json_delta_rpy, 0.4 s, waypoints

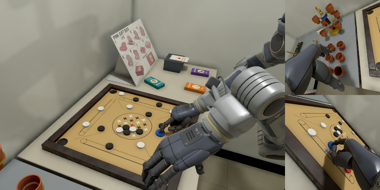R 413 -243 18, 16 -2 -99, 97 -17 16, 0, tips 33 78 95, 28 110 121, 5 41 64, -10 37 59, -22 37 54. L 541 100 227, 0 0 -100, -100 0 0, 96, tips 15 12 123, 21 -106 124, 4 -106 125, -13 -107 122, -28 -104 102. Base. Camera 670 379 614, -15 -83 -54, -99 15 5

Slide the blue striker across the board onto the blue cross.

{"right": {"position": {"x": -29.2, "y": 19.2, "z": -1.2}, "rotation": {"roll": 0.1, "pitch": 1.3, "yaw": 0.8}, "thumb": {"thumb_x": 0.1, "thumb_y": 0.8, "thumb_z": -0.4}, "index": {"index_x": 0.0, "index_y": -1.6, "index_z": 0.5}, "middle": {"middle_x": 0.0, "middle_y": -0.4, "middle_z": 0.7}, "ring": {"ring_x": -0.2, "ring_y": -0.1, "ring_z": -0.3}, "little": {"little_x": 0.5, "little_y": 0.3, "little_z": 0.3}}, "left": {"position": {"x": -0.3, "y": -0.1, "z": -0.2}}, "base": {"forward": -0.5, "left": -0.2, "turn_left": 0.0}}
